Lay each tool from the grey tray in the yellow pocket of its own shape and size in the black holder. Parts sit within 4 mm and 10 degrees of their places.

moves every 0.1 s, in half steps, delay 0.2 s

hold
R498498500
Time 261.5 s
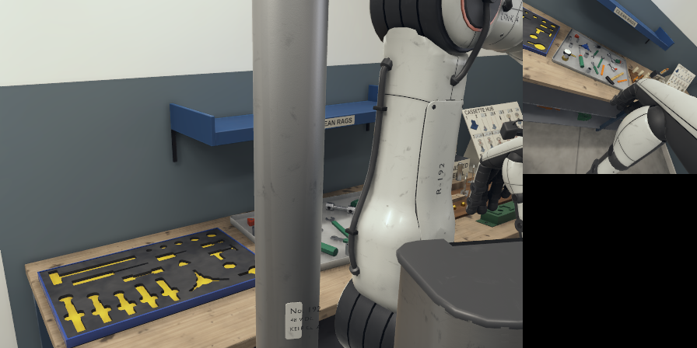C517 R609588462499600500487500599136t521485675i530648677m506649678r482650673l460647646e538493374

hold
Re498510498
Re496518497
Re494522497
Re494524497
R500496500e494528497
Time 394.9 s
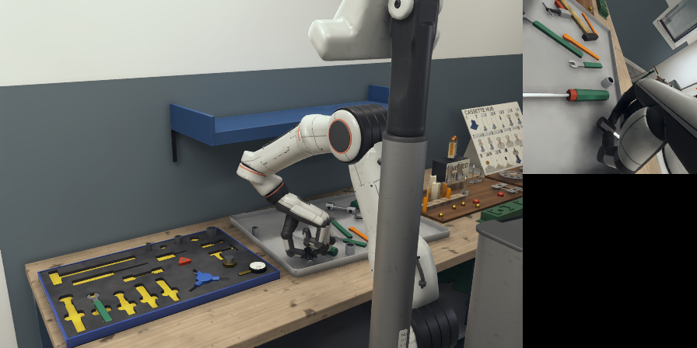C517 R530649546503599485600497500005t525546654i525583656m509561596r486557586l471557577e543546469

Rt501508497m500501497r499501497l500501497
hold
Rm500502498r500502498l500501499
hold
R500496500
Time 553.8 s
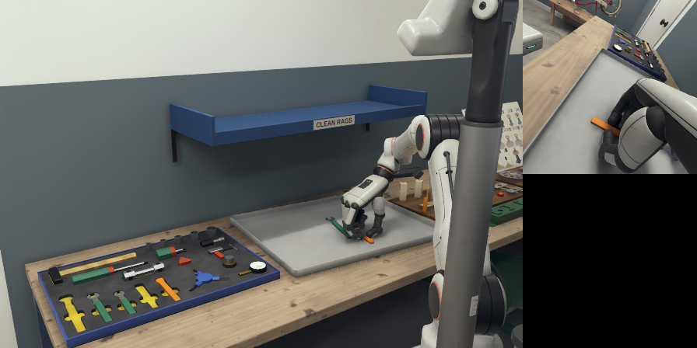C517 R575653584501599486407496464001t524549655i525583657m509561605r486557593l470556584e598559512

R500488500r500500496
R499482497m500500496r500501496l500501497
R499480497m500500496r500501496l500501497
R501484498
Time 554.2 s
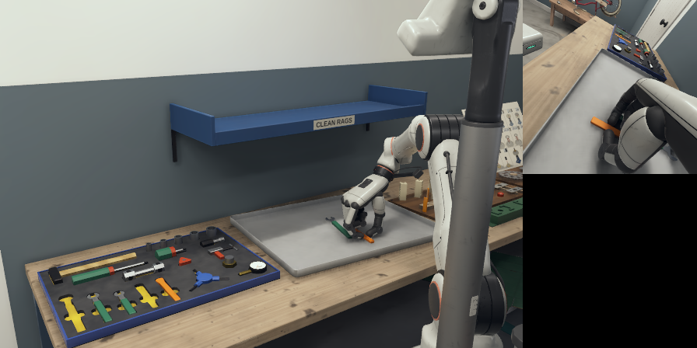C517 R575652584501599486407496464001t525549654i526581656m509562597r486557587l470557578e598559512

R501490498m500500496r499501496l500501497
hold
Rm500501497r499502498l500501497
hold
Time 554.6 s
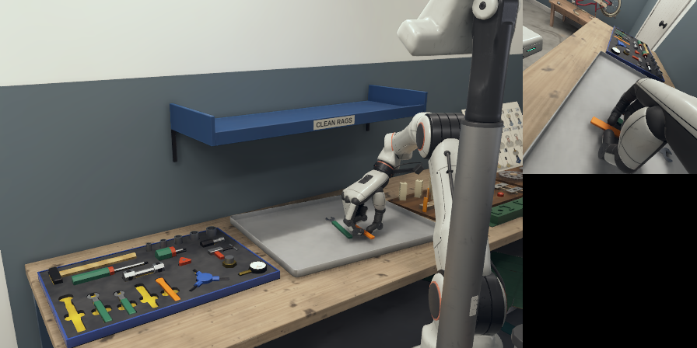C517 R575649584501599486407496464001t525549654i526581656m509562593r486558582l470558575e598558511

Rm500502498r500502499
hold
R492492494
R476480485
R452472470
R431476455500498500500
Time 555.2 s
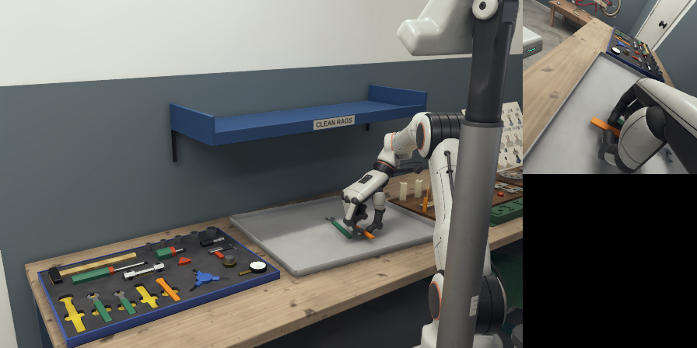C517 R574648584501599486407496464002t525549654i526581656m509564589r486560580l469559572e598557510

R413482446500496500500
R406486442500496500500
R406488442500496500500
R407490440499496502500
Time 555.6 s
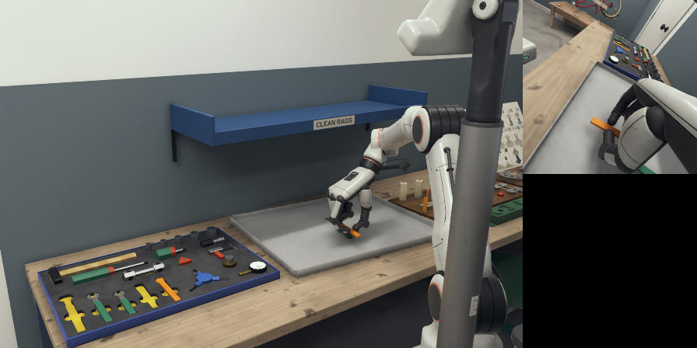C517 R560644575501599486407496463002t525549654i526581656m509564589r486560580l469559572e593552503

R407492440
R407492440501498503500
R406492442501496503500
R406494442
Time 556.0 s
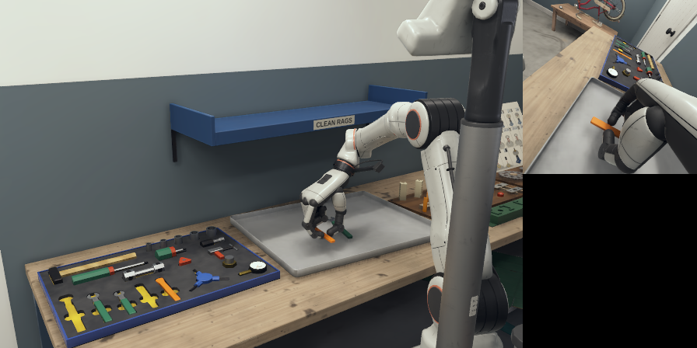C517 R539642563503599486408497460002t525549654i526581656m509564589r486560580l469559572e587547494

R406494442501496503500
R407494440
R406492442500498504500
R406494442500496504500
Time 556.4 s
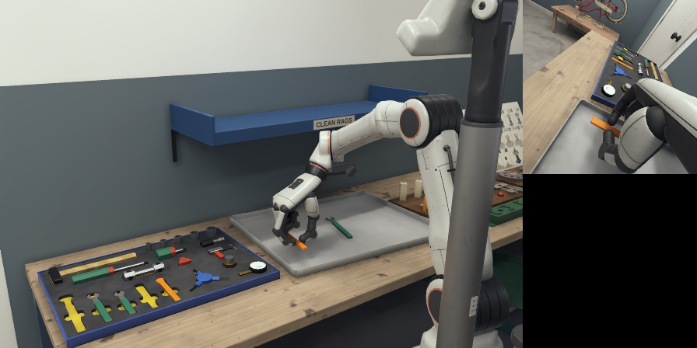C517 R519641550503599487410497457002t525549654i526581656m509564589r486560580l469559572e581545487

R408496443
R407496440501498503500
R407496440499496502500
R406498442
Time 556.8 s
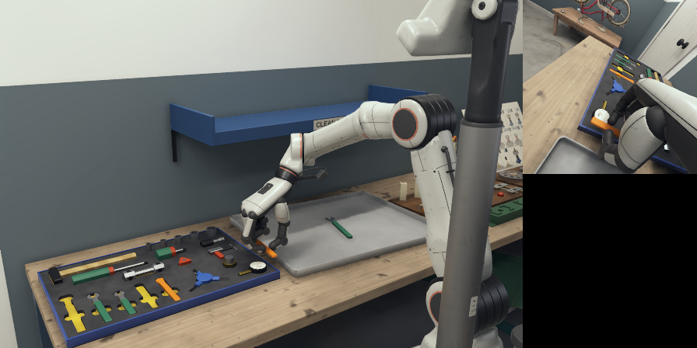C517 R498640537503599487411497455002t525549654i526581656m509564589r486560580l469559572e576544483

R407500445500498504500
R406498442500498504500
R408500443501496503500
R408500443
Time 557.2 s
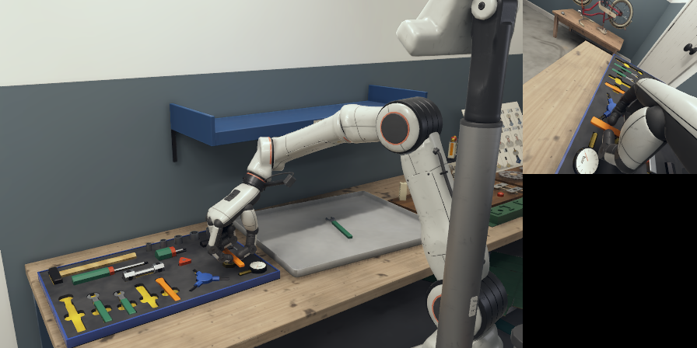C517 R478640524504599486412497453002t525549654i526581656m509564589r486560580l469559572e569546482

R406502442500498504500
R406504442500496504500
R406508442
R410512444501498503500
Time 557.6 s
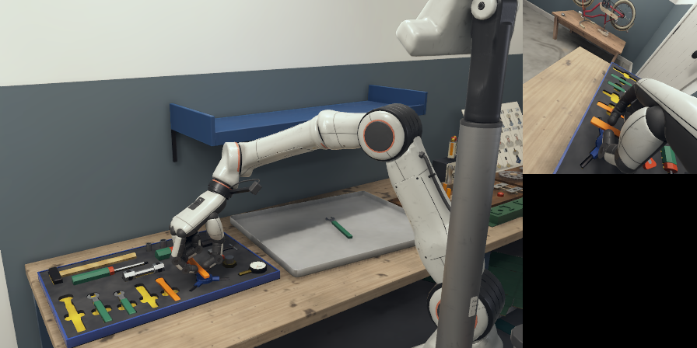C517 R457641512505599487413498450002t525549654i526581656m509564589r486560580l469559572e559549481

R420516449500498504500
R439520461500498504500
R460518477
R482512491
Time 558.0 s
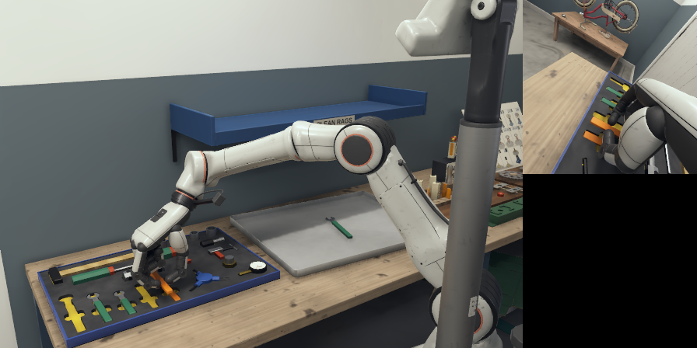C517 R438644500506599487415498448002t525549654i526581656m509564589r486560580l469559572e548555481

R496506498
hold
hold
hold
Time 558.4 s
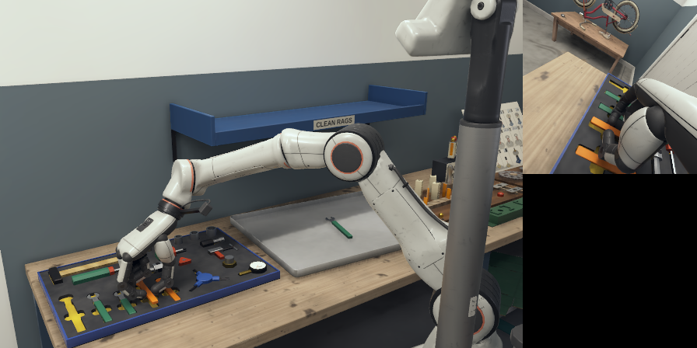C517 R432647496505599487415497448002t525549654i526581656m509564589r486560580l469559572e544558481

R502498501
hold
R504498502
hold
hold
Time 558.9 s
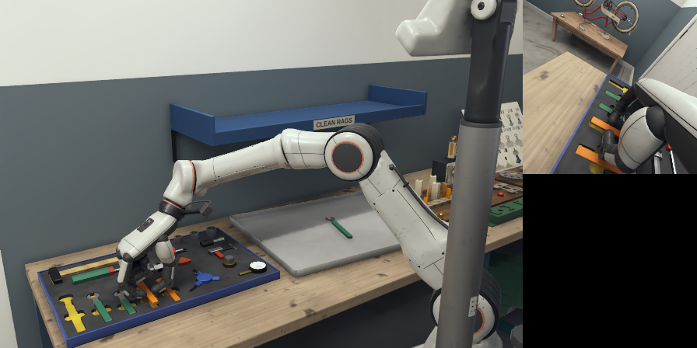C517 R432647496504599487415497448002t525549654i526581656m509564589r486560580l469559572e544558481

hold
R503500499
R503502499
R503504499500498500500
R501504498
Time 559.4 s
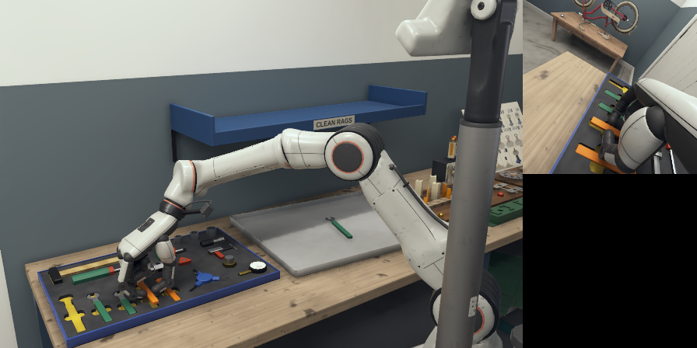C517 R433647497504599487415497448002t525549654i526581656m509564589r486560580l469559572e544558481

hold
R503500499
hold
hold
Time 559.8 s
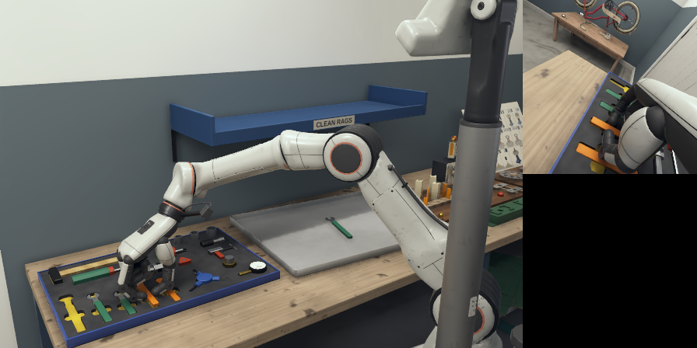C517 R432649497504599487415497447002t525549654i526581656m509564589r486560580l469559572e543559481

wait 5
R502498496
R502498496501502503500
hold
hold
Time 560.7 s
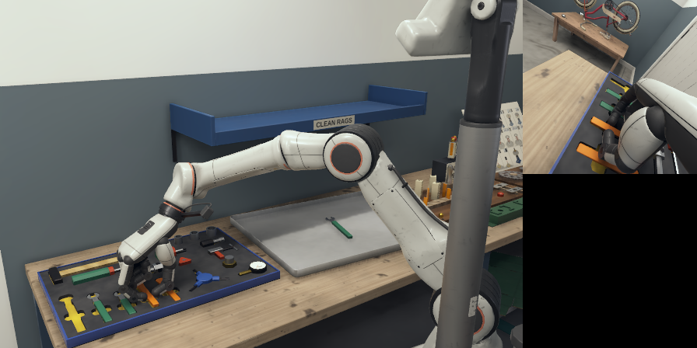C517 R432649496504599487415496447002t525549654i526581656m509564589r486560580l469559572e543559481

hold
R503494499
R503492499
R503492499497496496500
R502496501492494494500
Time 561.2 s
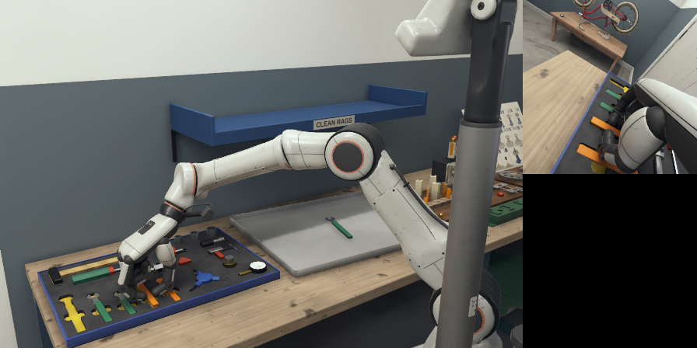C517 R432648496503599487415496448002t525549654i526581656m509564589r486560580l469559572e544558481

Rt501508496i501494498r499501499
R502500501498498499500
R504500497
R504504497
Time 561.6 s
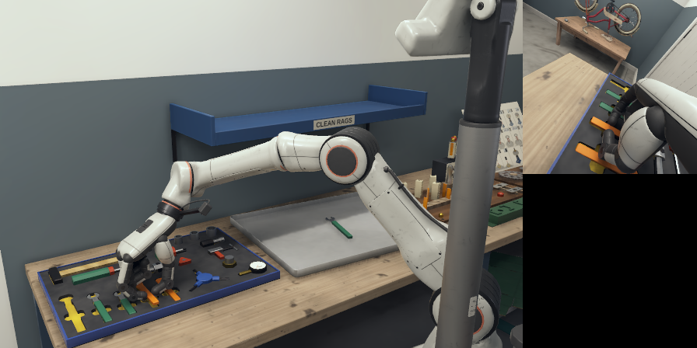C517 R432648497506598484416496445002t525550654i526582657m509564589r486561580l469559572e542560482

hold
R503502499
hold
hold
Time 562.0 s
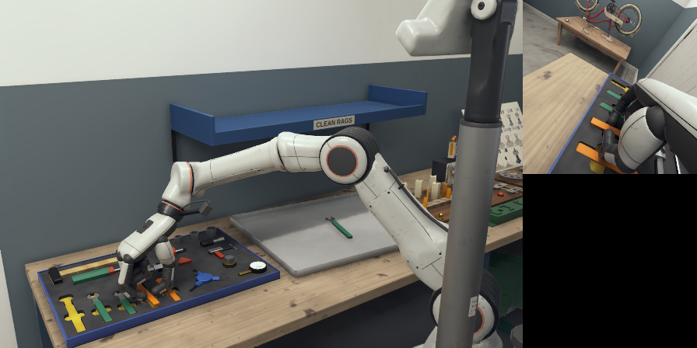C517 R433648496506599484416496445001t525550654i525582657m509564589r485561579l469559572e542560482

R503498499
R503496499
R503496499498506499500
R503496499498512499500
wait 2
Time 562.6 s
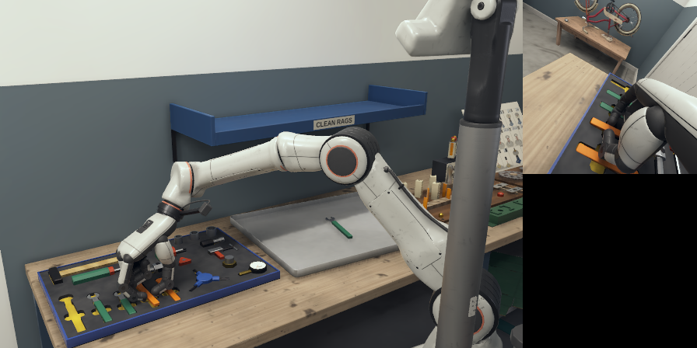C517 R433648496507598483416497447001t525550654i526582657m509564589r485561579l469559572e542560482

R501502498
R501504498
hold
R503500499
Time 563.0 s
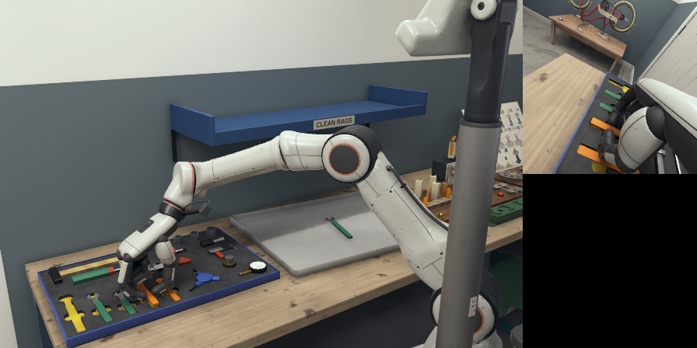C517 R433648496506598483414497450001t525550654i526582657m509564589r485561579l469559572e543559482

hold
hold
Rt500503499i501496498
R503498499498500499500t500499500i500499500
Ri500501500
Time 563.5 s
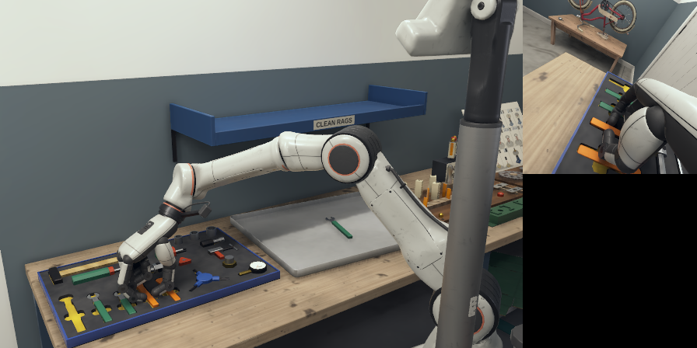C517 R433649496506598483414496450001t525550654i526582657m509564589r485561579l469559572e543559482

R503496499502500501500t500498500i500502500
R503494499t500498500i499503500
R504492500t500496500i499504500
R515486510500502500500t500494500i499507499m500498506r500498505l501498505
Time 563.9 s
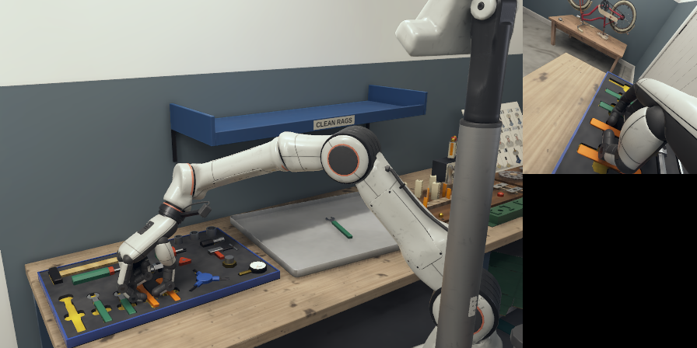C517 R433649496506598483414497450003t525549654i526583657m509564589r485561579l469559572e543560482

R531478523502502501500m500497510l500498505
R555472542504504502500t500498501m500498511r501496506l501497508
R574474557505504503500m500500509r500498507l500499505
R586480565505504503500m500501506r500499506l500500504
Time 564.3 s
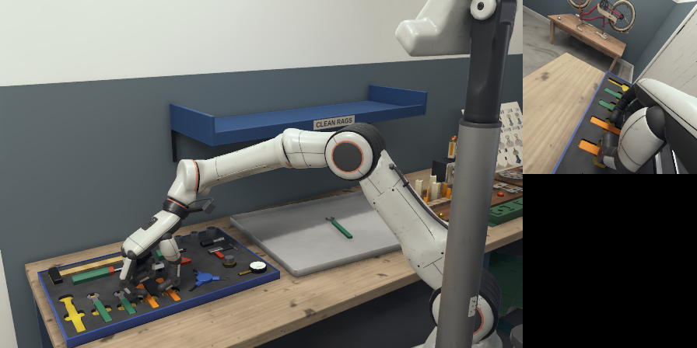C517 R436647499506598484413497450011t524543654i525590656m509562595r485559584l469558576e545557482

R586484565504504502500r500501505l501500502
R587488566504506502500r500500503l501500502
R587490566506506501500m500500501r500500503l501500502
R586492568506504501500l501500502
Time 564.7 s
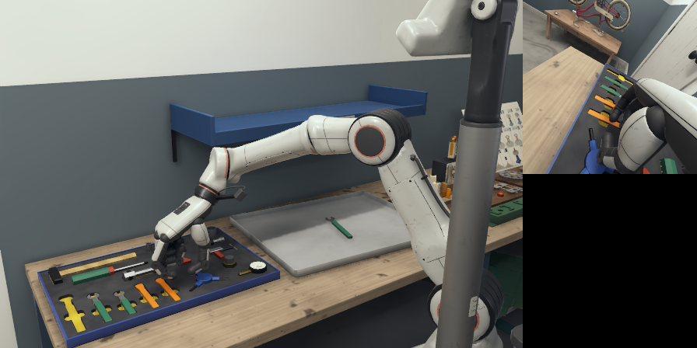C517 R452642513502599487412495453012t524543655i524591656m509562604r486557591l469556582e557550482

R588492569506504501500l501499501
R590494570505504498500l500499501
R588496569505504498500
R586498568506504501500
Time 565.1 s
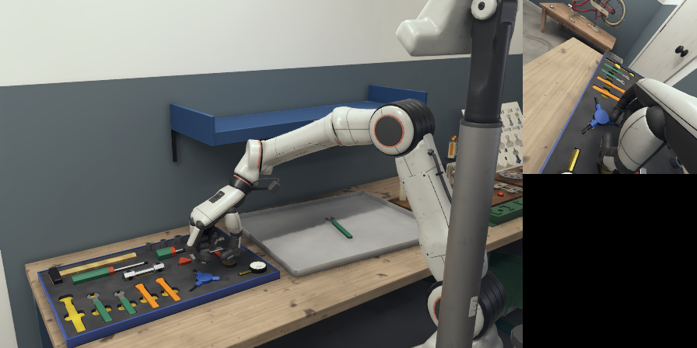C517 R471641528498600491410495457012t524543655i524591656m509561605r486557594l470556584e568546482

R588498569506506501500
R588498569507506499500
R586500568505504498500
R586502568504504500500
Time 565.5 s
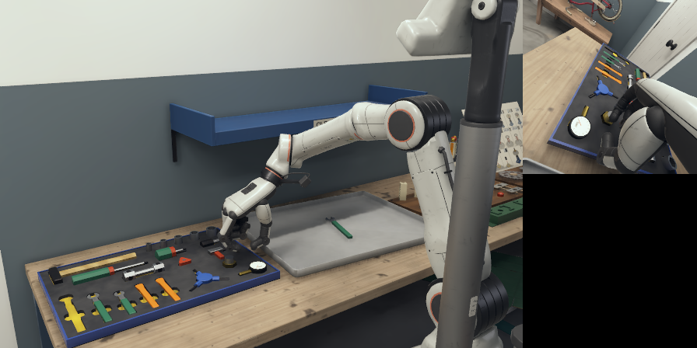C517 R489640543496600495408495461012t524543655i524591656m509561605r486557594l469555585e575544483

R588502569506506501500
R588502569507506499500
R586504568507504499500
R585504567507504499500
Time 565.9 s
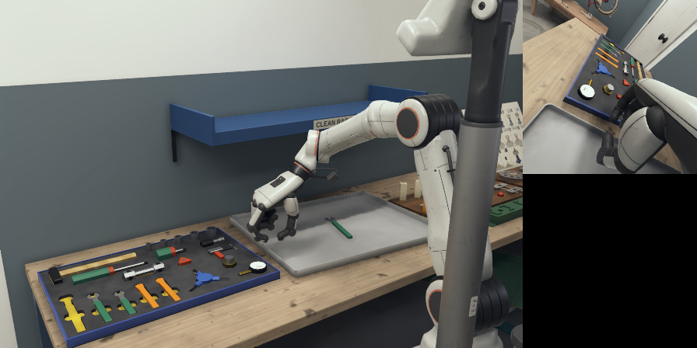C517 R508641558494600500407495464012t524543655i524591656m509561605r486557594l469555585e580544486

R586504568507506499500
R586504568506506501500
R586504568506504501500
R587506571507504499500
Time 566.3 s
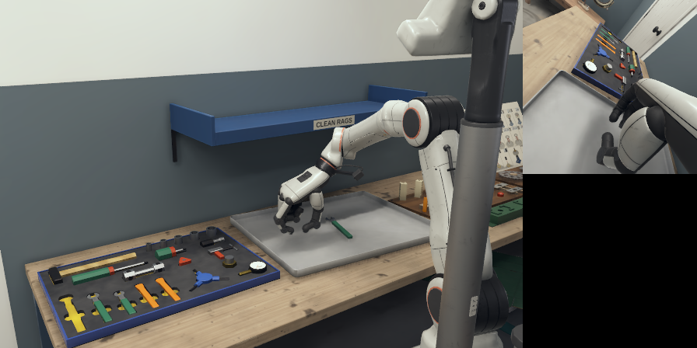C517 R526642574493600505405495468012t524543655i524591656m509561605r486557594l469555585e585546492

R585508570507506499500
R583512566505506498500
R580516562505506498500
R564518550504504500500
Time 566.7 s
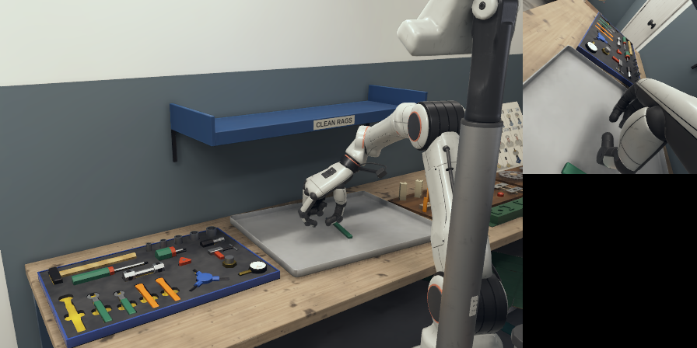C517 R544643589492599509404495471012t524543655i524591656m509561605r486557594l469555585e590550500

R547520536506502501500
R524516519
R508510506
R502504501501502498500
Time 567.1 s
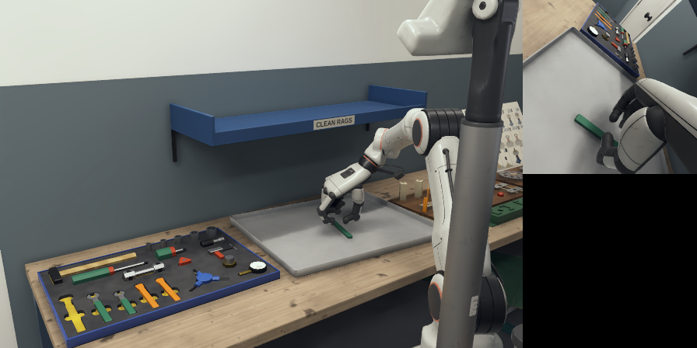C517 R559647601491599512404495474012t524543655i524591656m509561605r486557594l469555585e595555508

hold
hold
hold
hold
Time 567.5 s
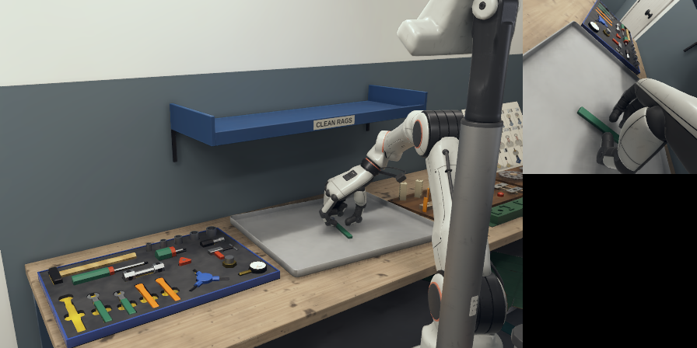C517 R560649602492599513403495475012t524543655i524591656m509561605r486557594l469555585e595556508

hold
R499498497
hold
R499498497
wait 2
R499508497500498500500
R499518497
R499518497
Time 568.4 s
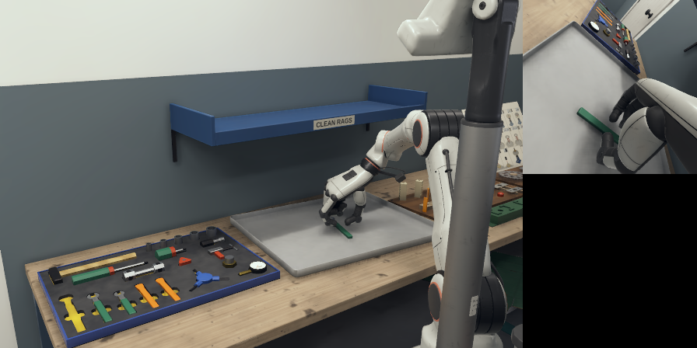C517 R559649602492599513403496475012t524543655i524591656m509561605r486557594l469555585e595555508

R499510497
R501504498
hold
R501500498501500498500t500499500
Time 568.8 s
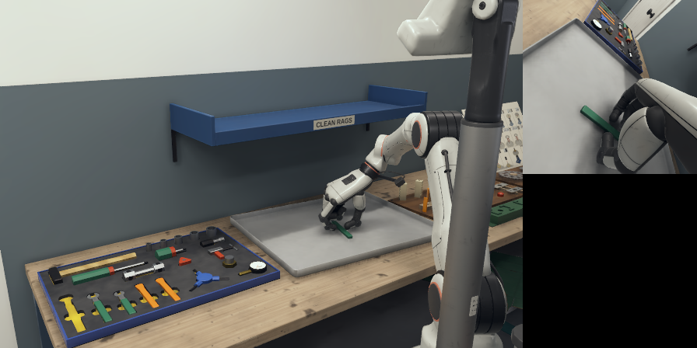C517 R559652602492599513404496474012t524543655i524591656m509561605r486557594l469555585e595556509

hold
hold
Rt500502500i500498500
Rt500505500i501496500
